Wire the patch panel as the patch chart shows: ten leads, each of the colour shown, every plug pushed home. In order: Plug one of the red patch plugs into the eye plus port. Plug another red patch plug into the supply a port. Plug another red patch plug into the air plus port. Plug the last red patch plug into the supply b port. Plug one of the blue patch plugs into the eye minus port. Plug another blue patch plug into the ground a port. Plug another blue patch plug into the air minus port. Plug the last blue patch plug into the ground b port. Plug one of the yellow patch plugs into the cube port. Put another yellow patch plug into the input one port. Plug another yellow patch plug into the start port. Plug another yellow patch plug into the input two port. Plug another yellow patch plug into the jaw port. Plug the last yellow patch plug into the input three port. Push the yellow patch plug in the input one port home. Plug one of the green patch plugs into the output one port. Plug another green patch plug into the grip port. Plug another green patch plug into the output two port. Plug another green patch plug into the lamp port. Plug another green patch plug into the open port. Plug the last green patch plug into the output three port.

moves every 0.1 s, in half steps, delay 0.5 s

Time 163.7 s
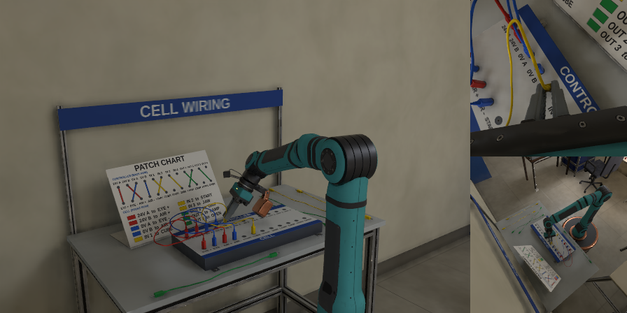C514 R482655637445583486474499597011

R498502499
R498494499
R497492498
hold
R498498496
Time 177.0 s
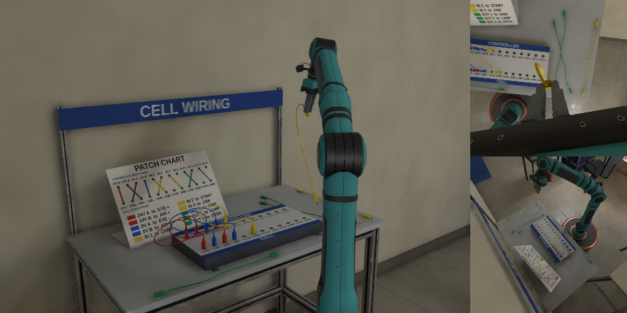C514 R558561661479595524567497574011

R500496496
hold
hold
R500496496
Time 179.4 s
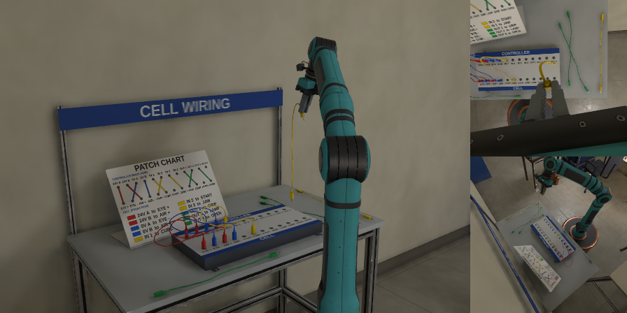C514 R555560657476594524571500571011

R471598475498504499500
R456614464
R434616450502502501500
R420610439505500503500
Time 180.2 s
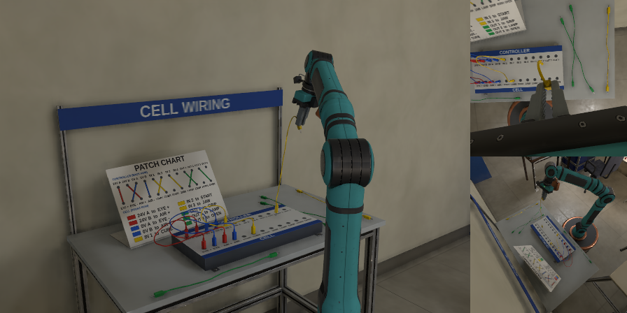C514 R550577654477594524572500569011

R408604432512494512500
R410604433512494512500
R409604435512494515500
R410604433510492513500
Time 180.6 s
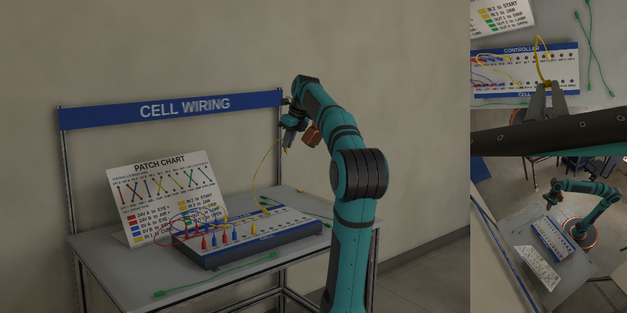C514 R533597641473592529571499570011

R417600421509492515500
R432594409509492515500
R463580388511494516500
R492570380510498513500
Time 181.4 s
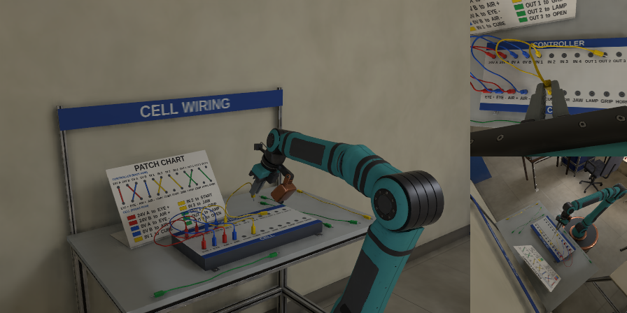C514 R505632616458583537566500575011

R465552549503508502500
R468528548503506502500
R477510533504504505500
hold
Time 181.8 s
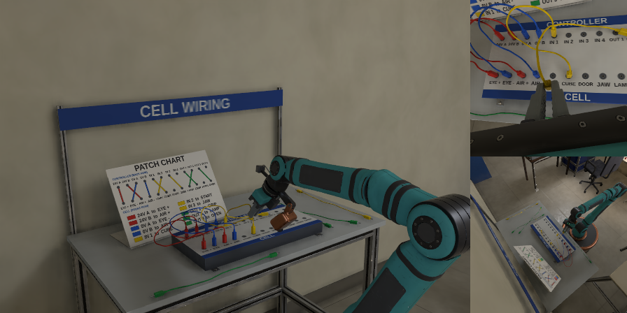C514 R506645604455579542567500574011

hold
R500498500500500500500
hold
hold
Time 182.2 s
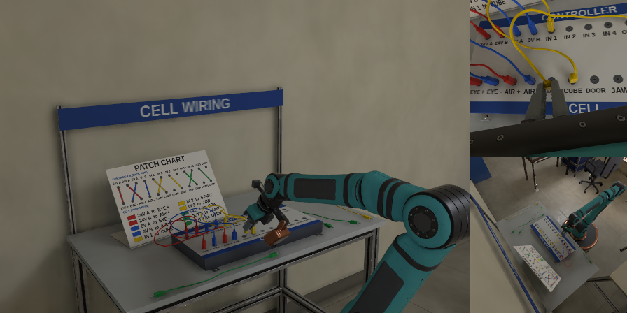C514 R501655611455577545570500571011

hold
hold
hold
R502498501
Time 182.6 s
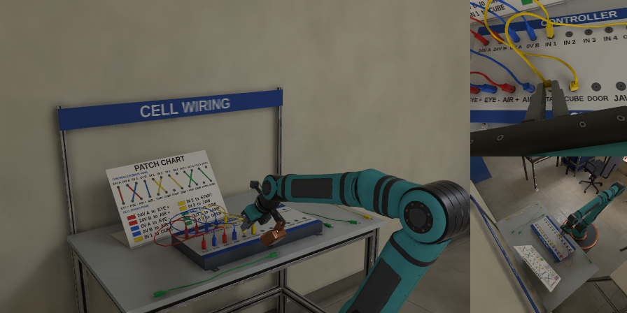C514 R500655612455576546571500571011

hold
R502504501
R502508501
R502512501
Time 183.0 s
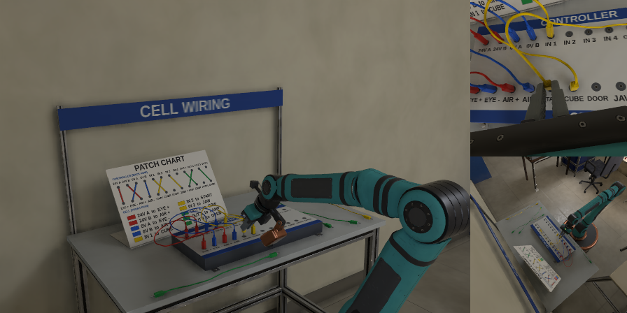C514 R500655612455577546571500571011

R501512498
R501510498
hold
hold
hold
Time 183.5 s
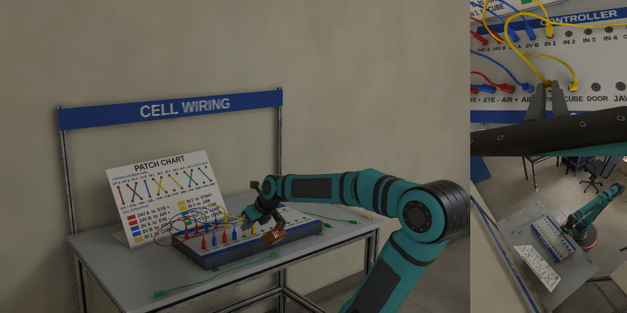C514 R500656612455577546571500571011

hold
R500508500
R500512500
R500518500
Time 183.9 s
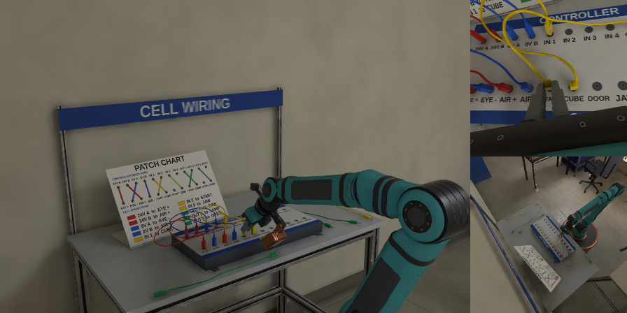C514 R500657612454576546571500571011

R500520500
R500518500
hold
hold
R500502500
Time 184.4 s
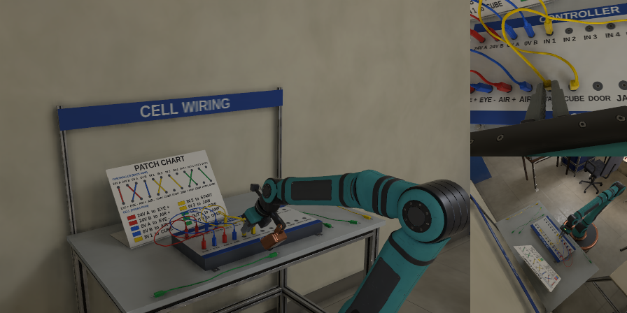C514 R500658612454576546571500571011

R500496500
hold
R501494498
hold
hold
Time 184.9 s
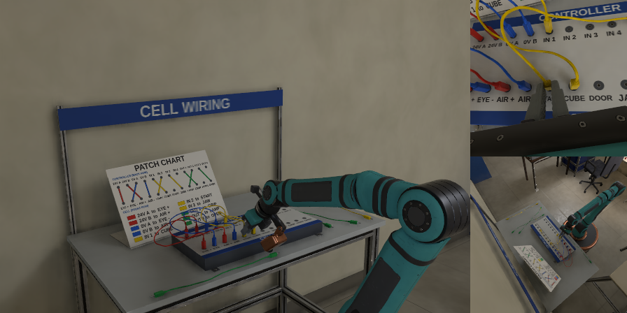C514 R500659612454576546571500571011

hold
R501496498502500501514
R501498498502500501512
hold
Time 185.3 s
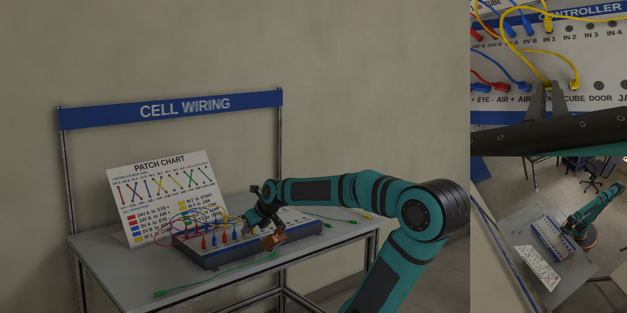C514 R500659612455577545571500571011

R500500500500500500500
hold
hold
hold
hold
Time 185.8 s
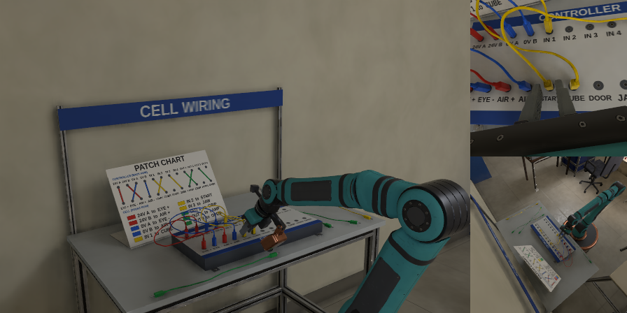C514 R500659612455576546571500571023

hold
hold
R502500501
hold
R502500501
R502500501
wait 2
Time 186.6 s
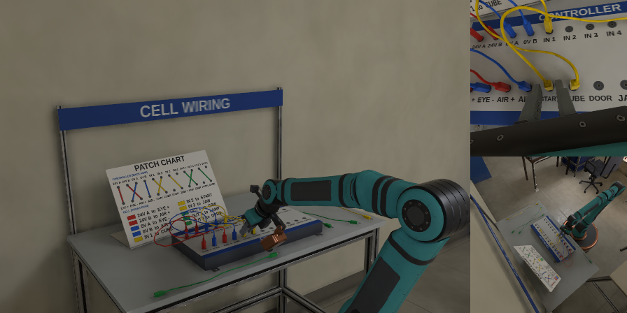C514 R500659612455576546571500571023

hold
R508478491
R518456483498498499500
R527426479493492493500
R532410482484482483500
R531410496478468470500
R528424508475456461500
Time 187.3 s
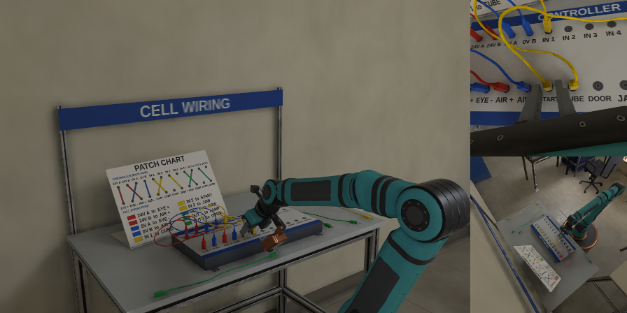C514 R500659613455576546571500571023

R526442523476446455500
R527456533477442453500
R530468539483440452500
R532476543485440451500
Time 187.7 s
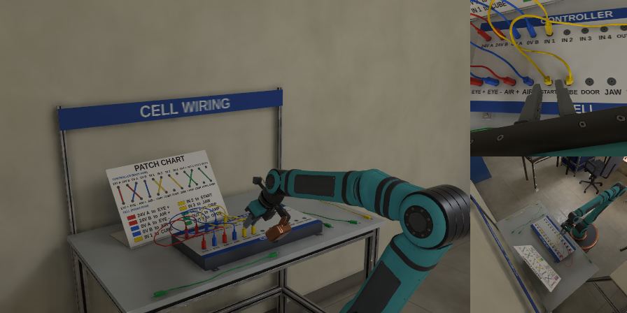C514 R505645610457583537564499577023

R534484544490438452500
R534488547493438451500
R536492548497436451500
R535494550502436452500
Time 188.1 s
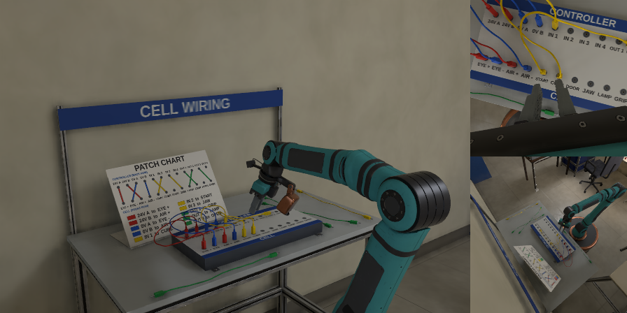C514 R510637614473595514536496593023

R536496553506436452500
R535498557510436452500
R536500560515438453500
R535502561517438454500
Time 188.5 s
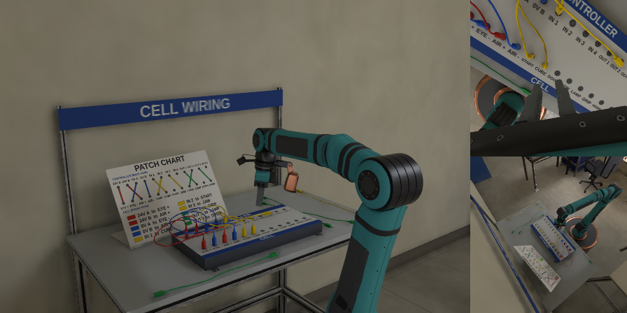C514 R515635621494600505504495600023

R533504565520438456500
R532506567522440460500
R528508564522446464500
R525508555521456470500
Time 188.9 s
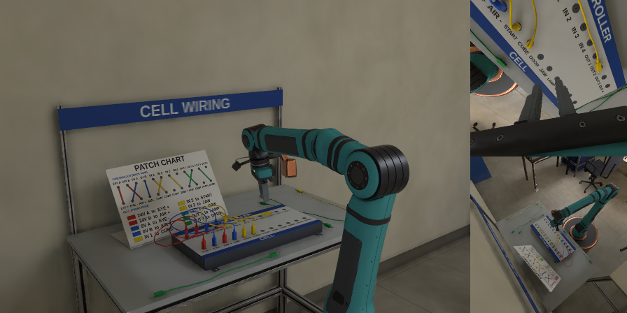C514 R521635631521597513462496592023

R516506538514472481500
hold
R503500507504494498500
hold
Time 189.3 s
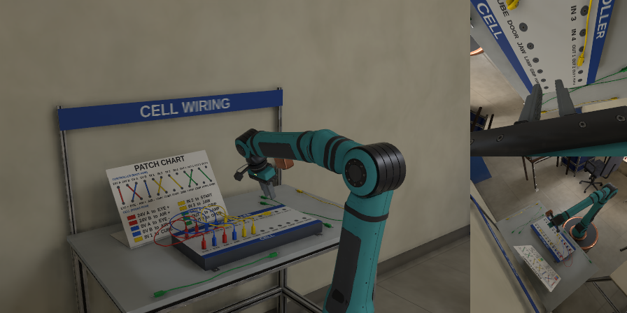C514 R526636641534589531435498576023

hold
hold
R494512513505512496500
R487528529511526490500
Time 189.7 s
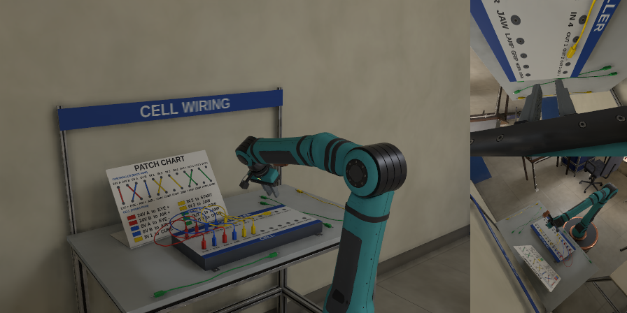C514 R528637648538582543424501565023

R478546547518540483500
R474554554520548475500
R472560558524550468500
R473564559525550464500
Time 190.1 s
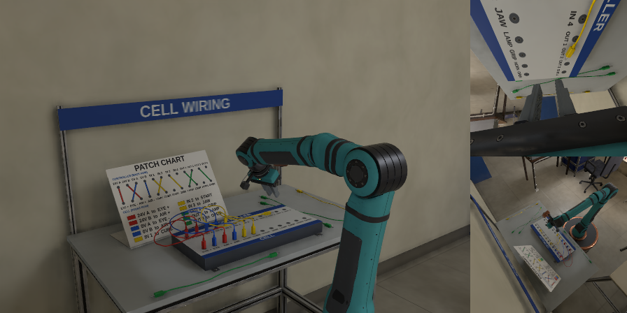C514 R528638649540581544426500567023

R481566550521542466500
R491566537514532473500
R502556520508520484500
R506546509
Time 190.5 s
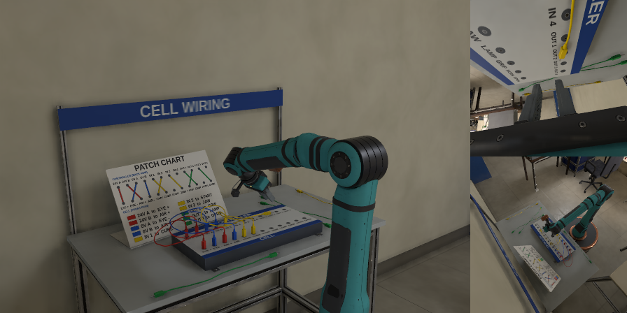C514 R524646657558571540443501582023

R506528501
hold
hold
hold
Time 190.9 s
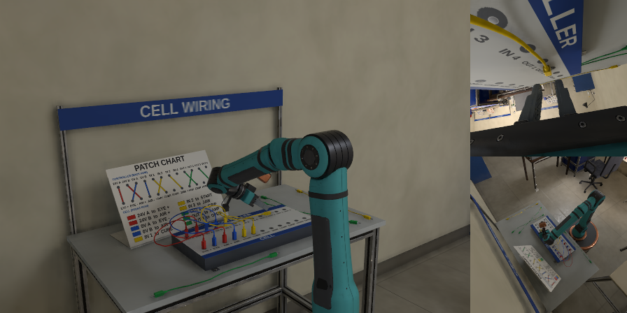C514 R522658664577555531462500593023

hold
R501498498500500500477
hold
hold
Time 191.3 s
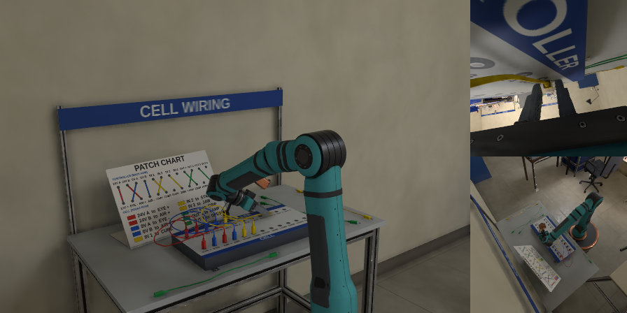C514 R522661664578555531463500593023

hold
hold
hold
R499480497497504505500
R497458493495506511500
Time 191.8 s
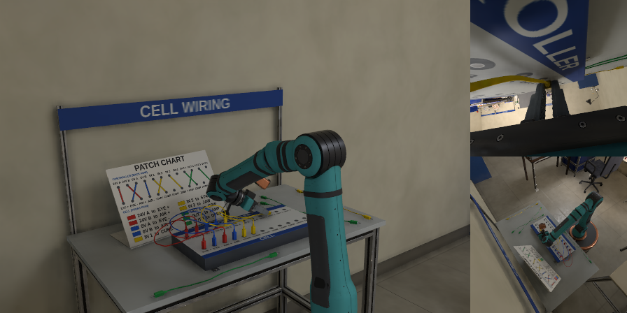C514 R522661664578555531463500593011

R492430490491512525500
R486412484488516539500
R478400479485518554500
R469392474484518565500
R461390471485516570500
R458392469485512573500
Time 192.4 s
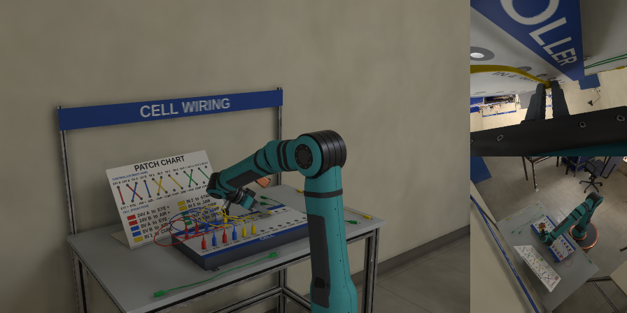C514 R522656664575560527466500594011

R453396469487508574500
R447398465489506575500
R435408457488502577500
R419422448488500577500
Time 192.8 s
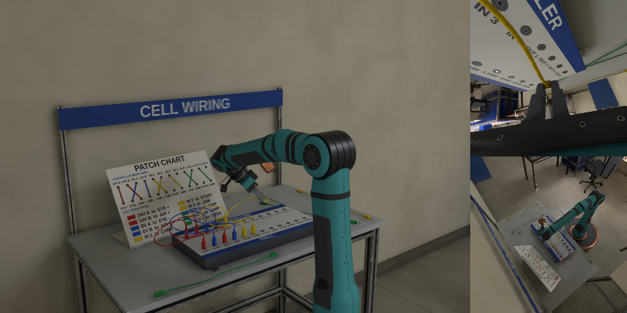C514 R518641661557581515475499597011

R403452436486496576500
R397488427484494575500
R416542441481496568500
R446590462482498559500
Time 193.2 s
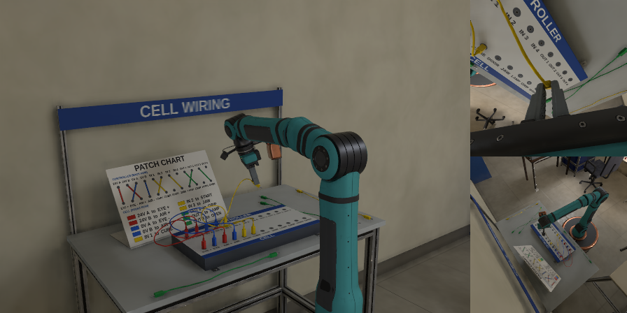C514 R508622654513599505481497598011

R480624487484502544500
R502636501491504530500
R512628507495504520500
R515610507499504513500
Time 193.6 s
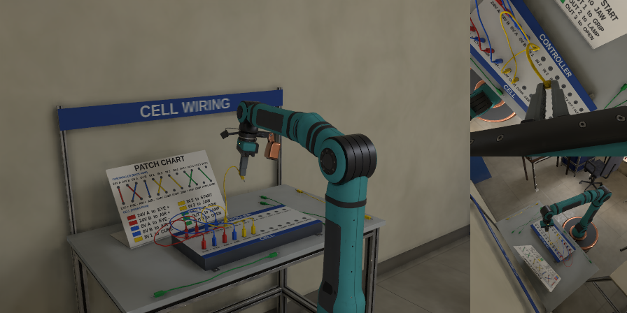C514 R493618644471596496479498598011

R511586505499504509500
R508564502500504507500
R504538500
hold
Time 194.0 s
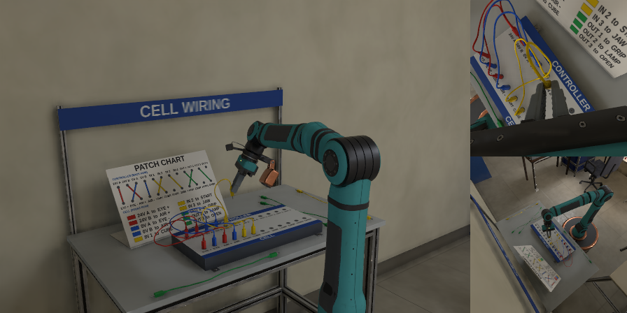C514 R490639643451586490481501598011

hold
hold
hold
hold
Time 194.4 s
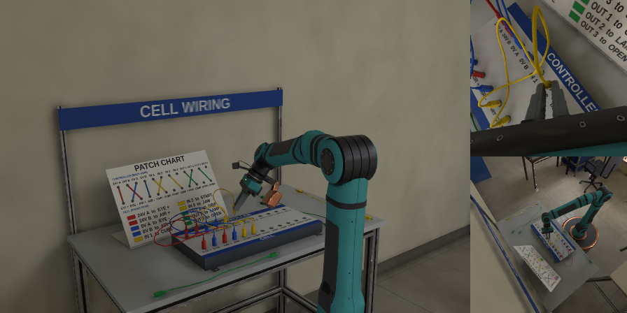C514 R492652644446583490482500598011

R499498497
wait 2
R500506496
R499514494
R498518496
R499516497
R501514498
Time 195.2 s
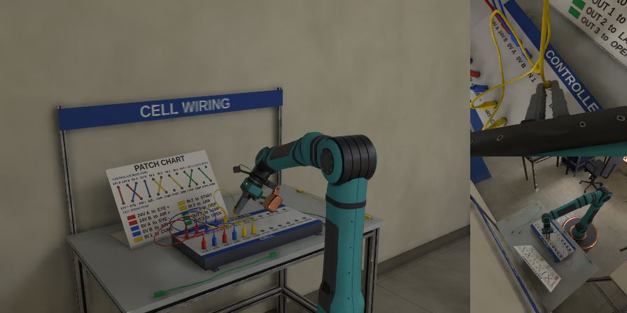C514 R492653644446584490483500598011

R501512498
hold
hold
hold
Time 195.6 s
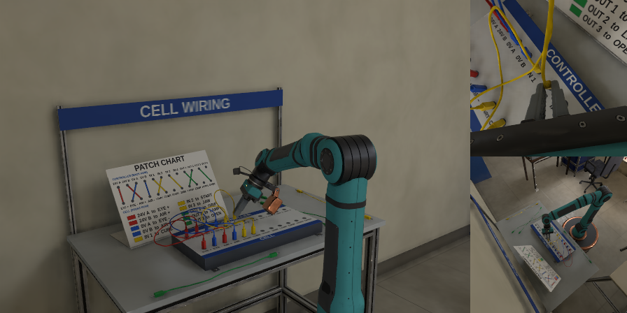C514 R491656643446584490482500598011

hold
R499506497
R499512497
R499518497
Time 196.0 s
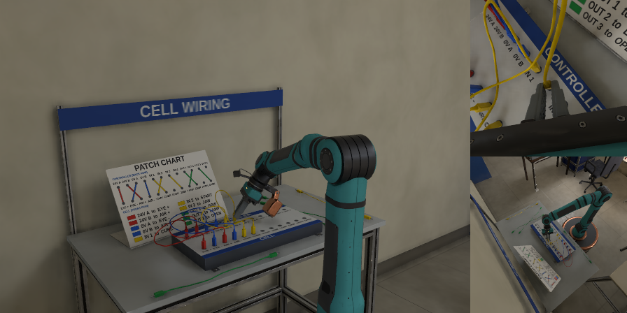C514 R492657643446583491483500599011

R499520497
hold
hold
hold
R499502497
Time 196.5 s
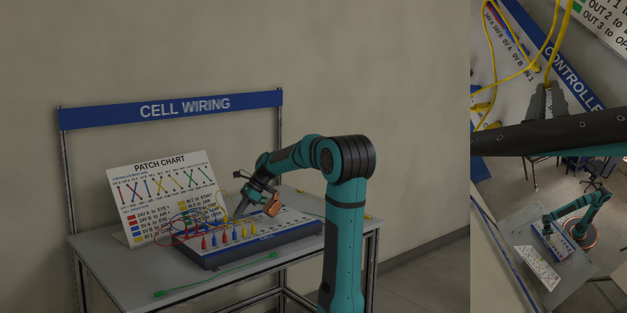C514 R492658643445583491483499598011

R499496497
R500494496
hold
hold
R500496496500500500514
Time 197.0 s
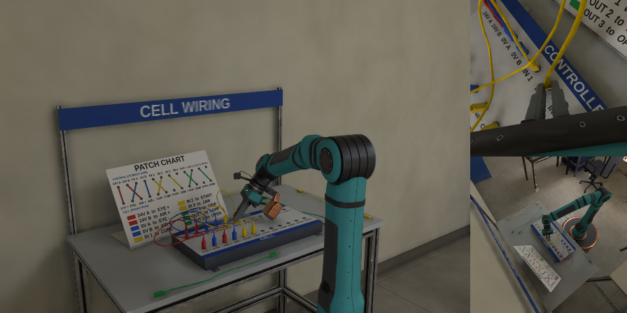C514 R492659644445583491483500598011

R500496496500500500512
R501498498
hold
hold
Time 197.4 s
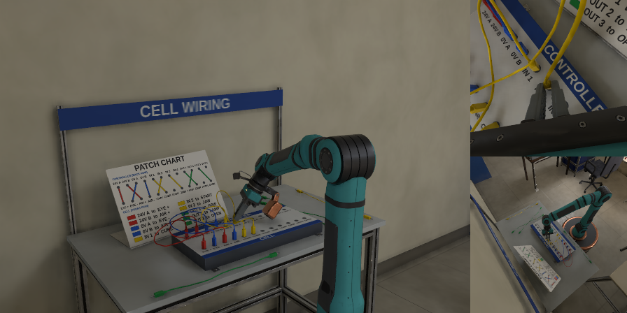C514 R491659643446584491483499599015

hold
hold
hold
R510476499
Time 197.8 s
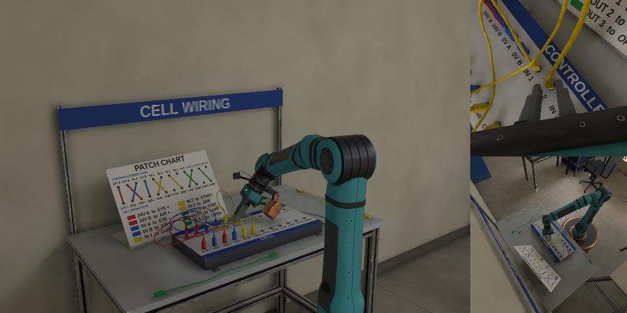C514 R492659643446584491483500599023

R522452502
R538420507501502498500
R554400512501506494500
R578396522502512489500
R601402531502518482500
R623422540501524475500
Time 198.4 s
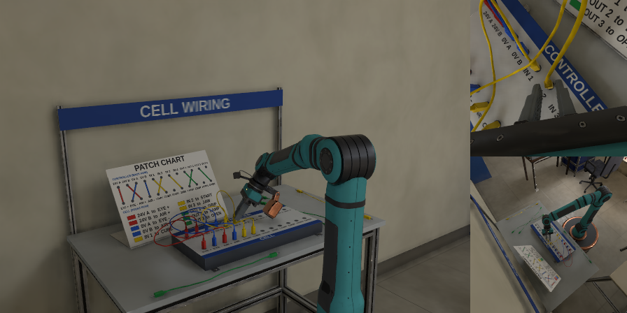C514 R494654644446584491483500599023

R639438545500528469500
R648456546498532466500
R655468546497536463500
R658480545495538459500
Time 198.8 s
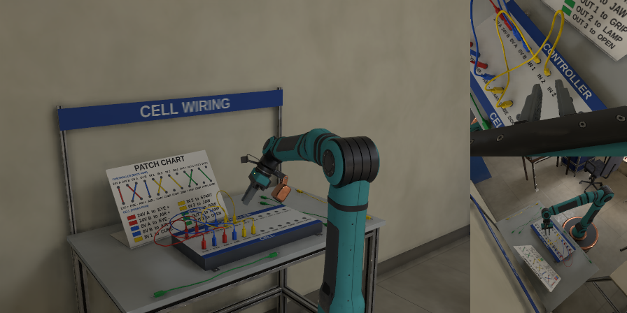C514 R507638648451587496490500600023

R662488546491538457500
R662496546489538456500
R663500544488538455500
R662500541486540454500
